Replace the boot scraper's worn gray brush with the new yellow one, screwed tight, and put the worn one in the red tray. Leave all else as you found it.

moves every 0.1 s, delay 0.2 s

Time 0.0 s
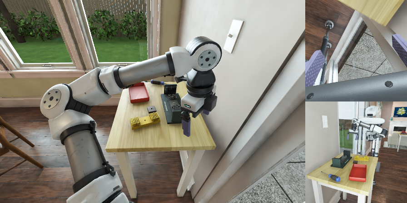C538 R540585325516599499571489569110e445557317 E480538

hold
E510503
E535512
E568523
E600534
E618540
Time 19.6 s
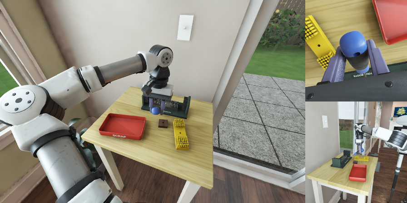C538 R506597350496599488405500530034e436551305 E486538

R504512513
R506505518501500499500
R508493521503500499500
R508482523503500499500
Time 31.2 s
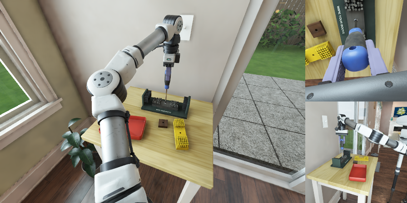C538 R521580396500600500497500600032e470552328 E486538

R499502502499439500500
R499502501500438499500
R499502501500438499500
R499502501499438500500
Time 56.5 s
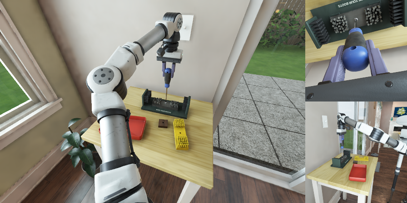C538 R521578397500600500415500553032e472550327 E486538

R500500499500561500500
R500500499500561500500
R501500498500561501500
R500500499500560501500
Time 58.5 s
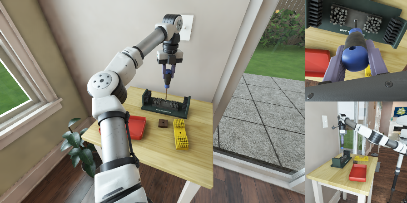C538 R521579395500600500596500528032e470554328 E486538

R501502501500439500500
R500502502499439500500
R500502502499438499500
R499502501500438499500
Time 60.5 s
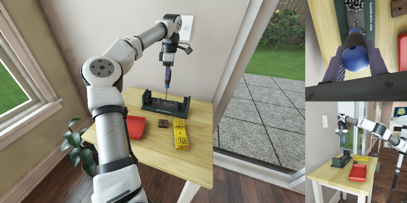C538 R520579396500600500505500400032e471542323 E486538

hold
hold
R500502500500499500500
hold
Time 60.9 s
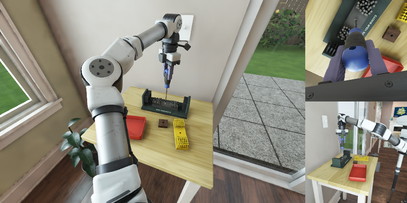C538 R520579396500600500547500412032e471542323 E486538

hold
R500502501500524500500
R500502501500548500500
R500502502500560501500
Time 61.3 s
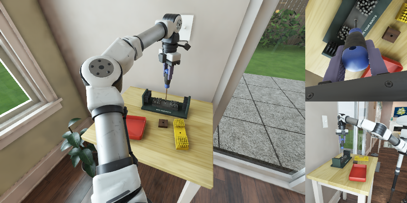C538 R520579396500600500548500412032e471542323 E486538

R500502501500557501500
R500499501500537500500
R500496501500518500500
R500495501500527500500
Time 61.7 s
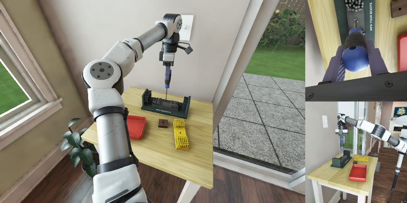C538 R520579396500600500469500405032e471545325 E486538

R501497500500547500500
R500500501500558500500
R501501501500560501500
R501500500501560501500
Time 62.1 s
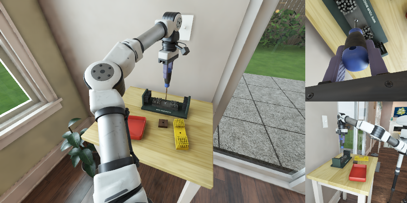C538 R520578396500600500435500424032e472546325 E486538

R502499500500561500500
R501500500500561500500
R501501500500561500500
R501500499500560500500
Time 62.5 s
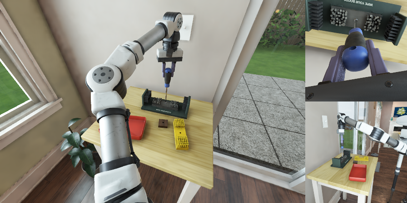C538 R521578397500600500400500501032e472549327 E486538

R501499499500560500500
R501500499500561501500
R501500499501561501500
R501500499500561500500
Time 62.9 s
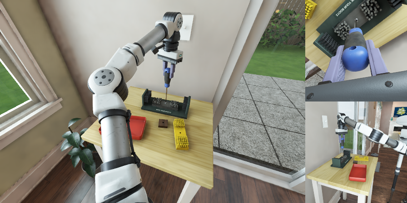C538 R521578396500600500445500584032e472551328 E486538

R499500499500561500500
R499500499500561500500
R500500499500560501500
R500500499500560501500
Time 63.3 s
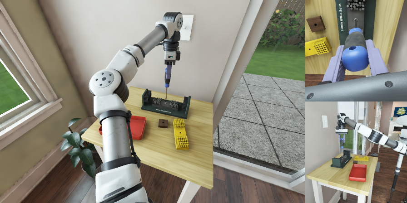C538 R521578396500600500530500595032e471553328 E486538

R499500499500561500500e498496498
R498500499500561500500
R498499499501560500500
R499500500500560501500
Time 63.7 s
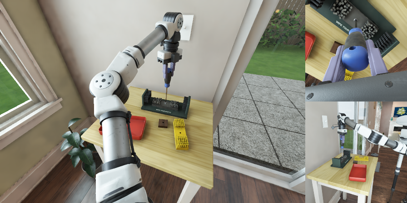C538 R521578395500600500588500548032e471553328 E486538

R499501501500557501500
R500503500500537500500
R500506500500510500500
R500505500500478500500
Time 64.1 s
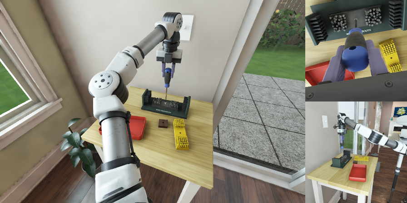C538 R520578395500600500594500466032e471554329 E486538

R501503500500454500500
R501502500500442500500
R501502500500439499500
R501502501500438499500
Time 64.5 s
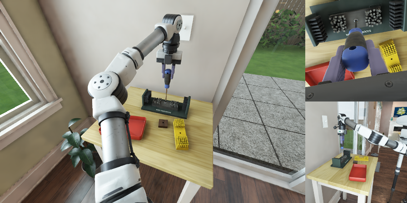C538 R521579395500600500599500485032e470554329 E486538

R501502501499438499500
R501502502499439500500
R501502501500439500500
R500502501500438500500
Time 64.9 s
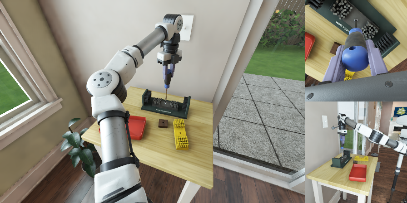C538 R521579396500600500575500566032e470552328 E486538

R500502502500438499500
R499502502500438499500
R499502502500439500500
R499502502500439500500
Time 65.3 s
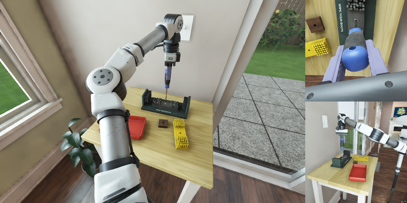C538 R521579396500600500487500599032e471549327 E486538

R499502501500438500500e500500500
R499502501500438499500
R498502501500438499500
R498502501500438499500
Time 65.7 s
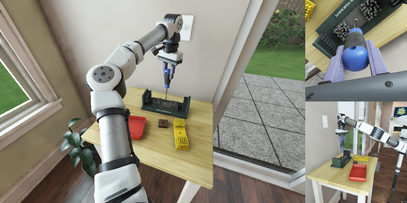C538 R521579397500600500422500562032e471548326 E486538

R499502500500439500500
R499502500499439500500
R499502500499438500500
R499502500500438499500
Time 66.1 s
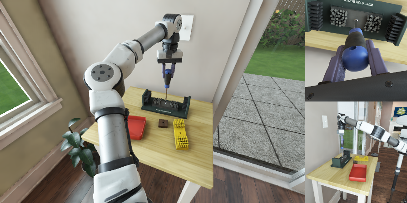C538 R520579397500600500405500469032e471545325 E486538

R499502499500439500500
R499502499500439500500e500496497
R500502499499438500500
R500502499499438499500
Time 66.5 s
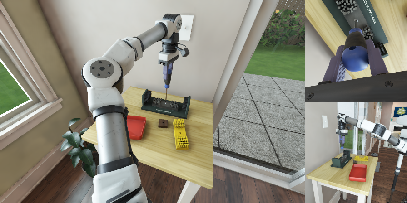C538 R520579396500600500453500412032e471543324 E486538

R500502499500443500500
R500502500500463500500
R500502500500485500500
hold
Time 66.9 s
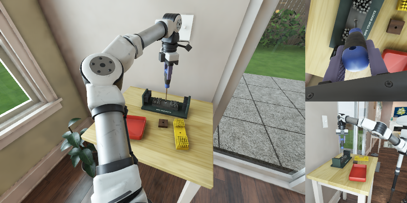C538 R520579396500600500536500407032e472540322 E486538

hold
R500502501500524500500
R500502502500548500500
R500502502500560500500
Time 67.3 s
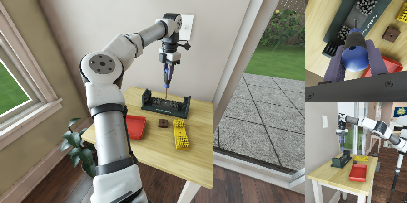C538 R520579396500600500548500412032e472539322 E486538

R500502501500557501500
R500499501500537500500
R500496501500519500500
R500495501500527500500
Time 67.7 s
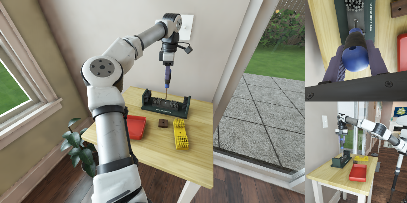C538 R520579396500600500476500403032e472542323 E486538

R501497500500547501500
R501500501500558501500
R501500501500560500500
R501500500500560500500
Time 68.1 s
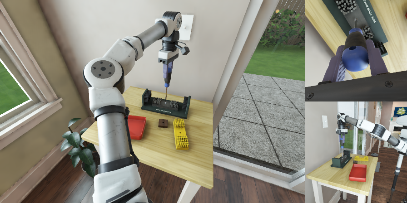C538 R520577396500600500435500424032e472544324 E486538

R501500500500561500500
R501500500500561500500
R501500500500561500500
R501500499501560500500
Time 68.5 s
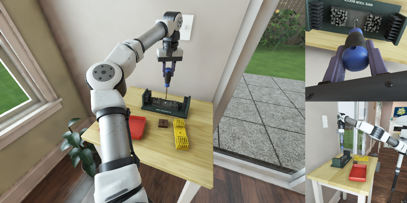C538 R521578397500600500400500501032e472547326 E486538

R501500499501560500500
R501500499500561501500
R501500499500561501500
R501500499500561501500
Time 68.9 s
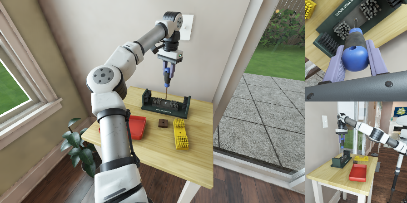C538 R521578396500600500445500584032e472550327 E486538

R500500499500561500500
R500500498500561500500
R499500499500560501500
R499499499500560501500
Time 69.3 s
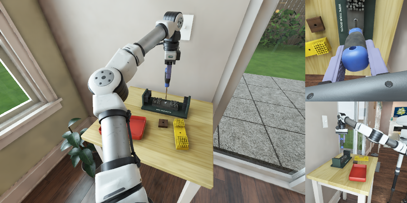C538 R521578396500600500530500595032e471552328 E486538

R499500499500561500500
R499500499500561500500
R498500500500560501500e498496497
R499500500500560501500
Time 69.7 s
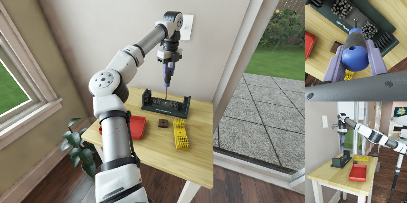C538 R521578395500600500588500548032e471553328 E486538

R499500500500557500500
R499504501500537500500
R500506501500510500500
R501504500500478500500
